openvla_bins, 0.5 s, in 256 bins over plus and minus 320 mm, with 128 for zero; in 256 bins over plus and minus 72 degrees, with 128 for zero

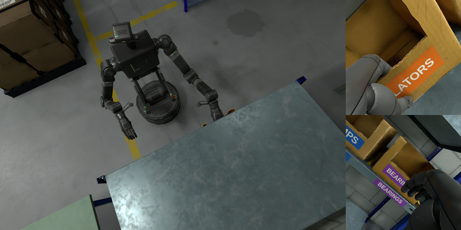R -285 132 1298, 30 72 63, 41 50 -77, 72, tips 15 3 125, 21 90 126, 4 90 125, -13 91 122, -28 93 108. L 314 59 1310, 20 54 82, -26 -77 58, 0, tips 15 -37 124, 20 -52 125, 4 -50 125, -12 -48 121, -27 -49 109. Base. Camera 2123, -12 -33 -94

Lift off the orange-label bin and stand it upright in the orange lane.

128 128 128 128 128 128 193 128 128 128 128 128 128 128 128 128 128 128 128 128 128 128 137 146 129 132 125 129 1 127 128 128 128 128 128 128 128 128 128 128 128 128 129 128 128 128 128
